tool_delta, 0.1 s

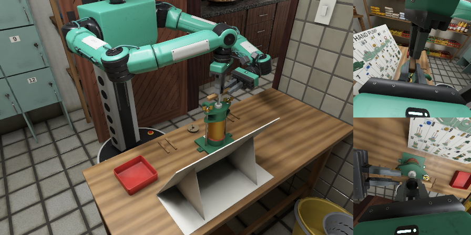R 154 485 851, -1 100 0, -52 0 -85, 29. L 193 507 878, -79 26 -55, -57 0 82, 17. Base. Camera 768, -2 59 81, 100 3 0

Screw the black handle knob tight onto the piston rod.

R500499500501499558491 L500500500500500500492
